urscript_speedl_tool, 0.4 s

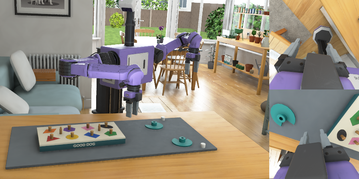R 14 560 1586, -1 100 -1, -59 -1 -80, 41. L 390 430 2091, 0 100 0, -66 0 -75, 94. Base. Camera 658, 1 26 96, 100 -5 0

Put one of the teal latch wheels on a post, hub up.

speedl(in_tool([0.103, -0.173, 0.028, 0.00, 0.00, -0.55]), a=5) # right
rq_move(142) # right
speedl(in_tool([0.000, 0.000, 0.000, 0.00, 0.00, 0.00]), a=5) # left
rq_move(0) # left
set_base([0.000, 0.000, 0.000])
